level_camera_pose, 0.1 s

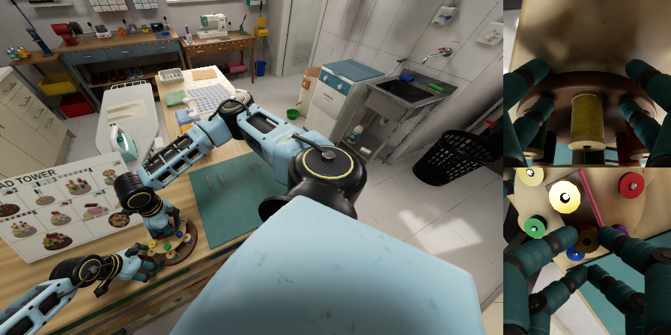R -266 551 202, 0 100 0, 0 0 100, 13, tips 20 -14 130, 19 15 131, -19 6 131, -19 -5 131. L -351 657 122, 21 93 29, -81 0 59, 60, tips 19 38 131, 19 -38 131, -19 -37 131, -19 36 131. Base. Head -60 50. Camera 683, 0 77 64, 100 0 0
R434638301500600500500500600013t500500500i500500500m500500500r500500500 L412664281521593529419500559060t500500500i500500500m500500500r500500500 B500500500 E500500

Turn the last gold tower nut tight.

R434638301501600500500500600018t499496500i500504500m500504500r500496500 L412666280520594528419500559060m500499500r500512500
